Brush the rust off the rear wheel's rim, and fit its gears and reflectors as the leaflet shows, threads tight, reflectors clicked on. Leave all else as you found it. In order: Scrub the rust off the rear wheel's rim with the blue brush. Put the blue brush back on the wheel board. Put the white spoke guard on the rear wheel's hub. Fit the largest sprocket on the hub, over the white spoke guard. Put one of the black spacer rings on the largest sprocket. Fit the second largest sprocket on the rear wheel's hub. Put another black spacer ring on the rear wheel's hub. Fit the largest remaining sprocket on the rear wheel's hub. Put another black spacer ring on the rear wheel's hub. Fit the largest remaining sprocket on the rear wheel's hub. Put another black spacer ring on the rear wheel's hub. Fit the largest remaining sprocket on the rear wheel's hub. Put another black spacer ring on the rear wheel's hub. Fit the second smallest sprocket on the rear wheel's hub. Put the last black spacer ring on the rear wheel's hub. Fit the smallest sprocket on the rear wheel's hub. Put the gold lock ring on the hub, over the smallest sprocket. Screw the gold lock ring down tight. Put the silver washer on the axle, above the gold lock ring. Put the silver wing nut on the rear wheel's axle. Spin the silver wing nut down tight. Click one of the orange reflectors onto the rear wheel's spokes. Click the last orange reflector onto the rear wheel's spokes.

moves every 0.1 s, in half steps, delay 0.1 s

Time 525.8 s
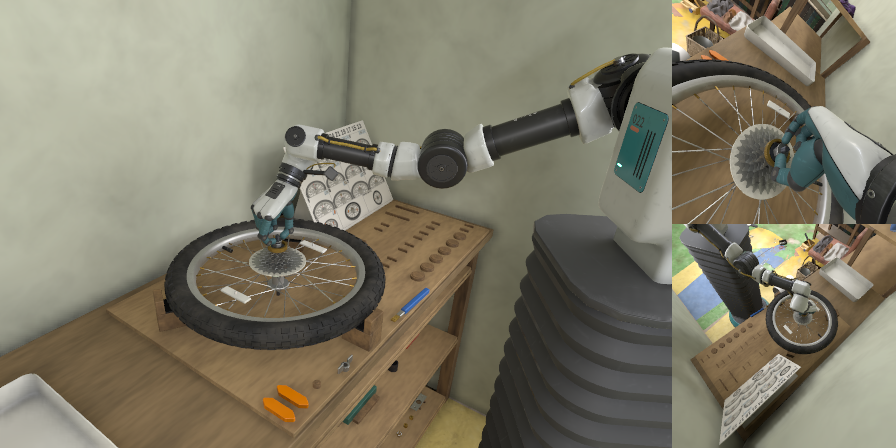C527 R473634491500600500435500424010t517527607i519558609m506544564r490542557l478541552e559576482

hold
hold
R503498496t499503498i501492495
Rt500504498m500500501r500500501
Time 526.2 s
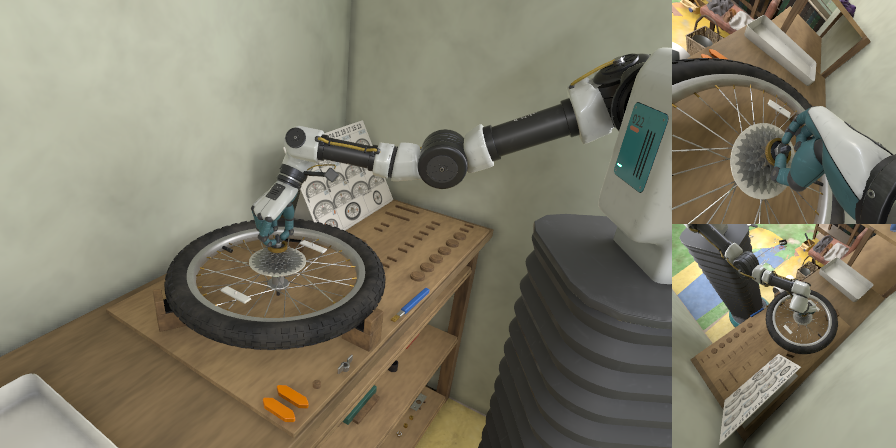C527 R473634491500600500435500424010t517527607i519558609m506544564r490542557l478541552e559576482

Rt500501499i500497499m500500501r500500501
R503496498t500499499i500501500m500500499r500500499
Rt499496500i500504500m500500499r500500499
Rt499494501i500506500
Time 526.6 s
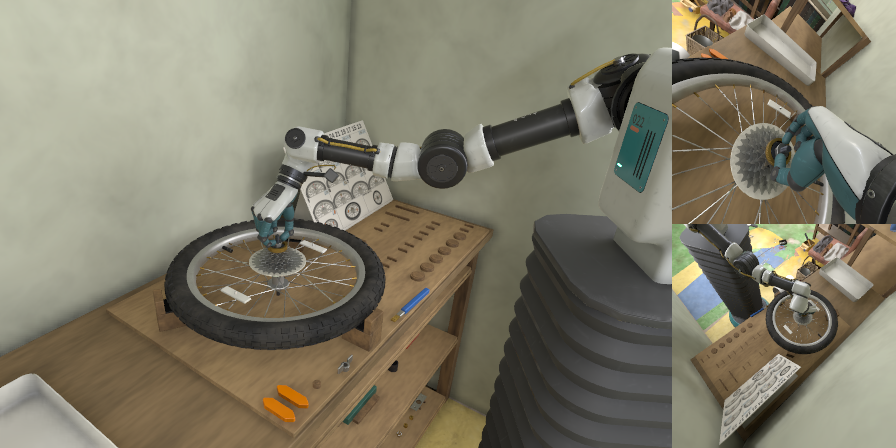C527 R472635491500600500435500424010t518526607i519559609m506544564r490542557l478541552e559576482

Rt499493501i499513500m500499505r500499504l500500503
Rt500499499m500500506l500499503
Ri499507499m500500506
R503492498i499502499m500500505r500498504l501498503
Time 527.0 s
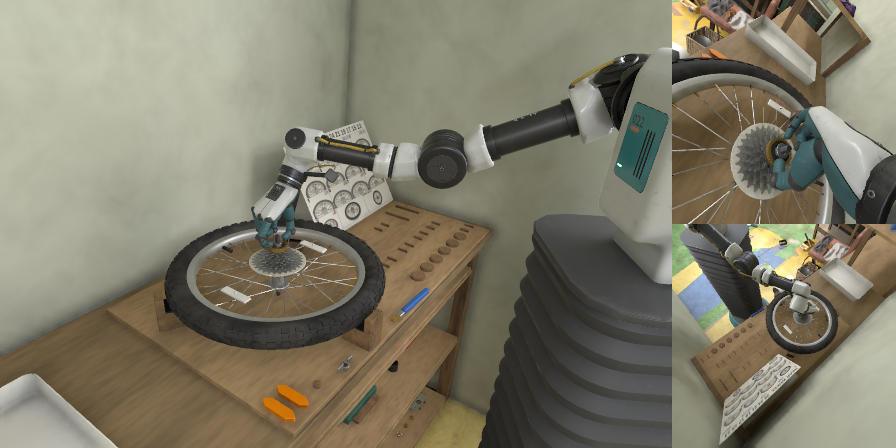C527 R472635491500600500435500424022t517521608i518571608m506544569r490541561l478540555e559576482

R503474498t500501499m500500504l501499503
R503454498m500500503r500499503
R503446496r500500502l500500502
R503452496
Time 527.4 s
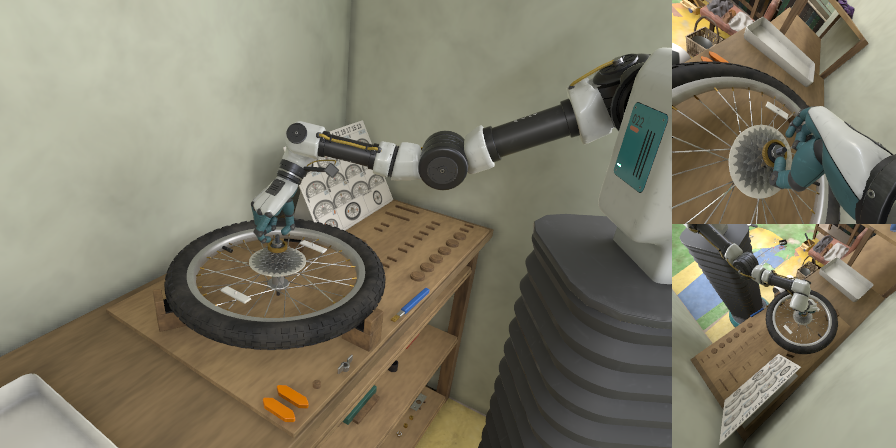C527 R472629491500600500435500424021t517522606i517572608m506544574r491540564l479539558e560578482

R503468498r500501501
Rl500501501
hold
hold
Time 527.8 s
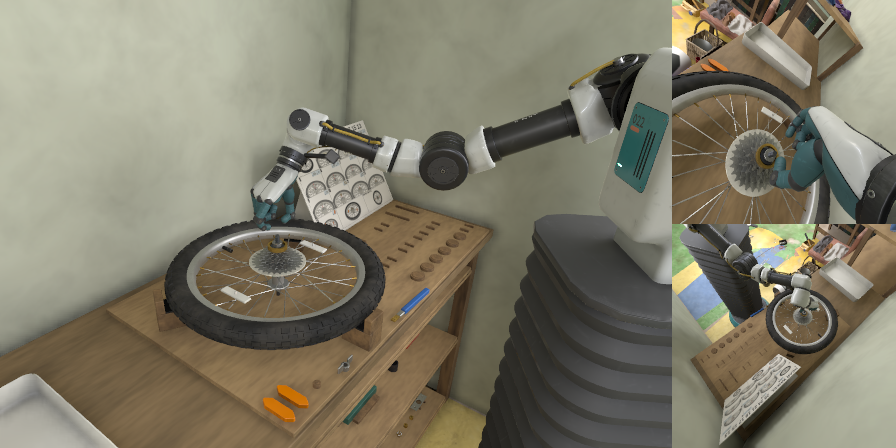C527 R473624491500600500435500424021t517522606i517572608m506544574r491540565l479539559e560577482

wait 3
Rt500499501i500501502
Rt500495509i498507511
Rt501483516i498520516
Rt501473515i498527513
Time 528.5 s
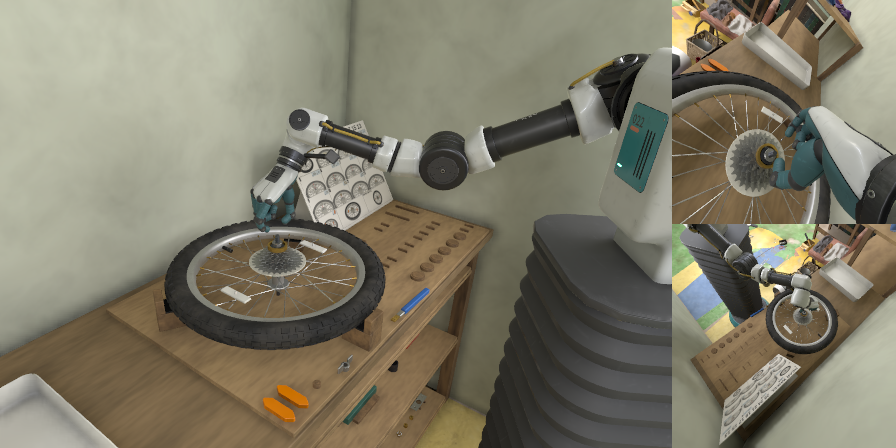C527 R473624491500600500435500424031t517516615i515581619m506544574r491540566l479539560e560577482

Rt498472508i500521506
Rt499483502i501510501
Rt498493500i501505499
Rt499497499
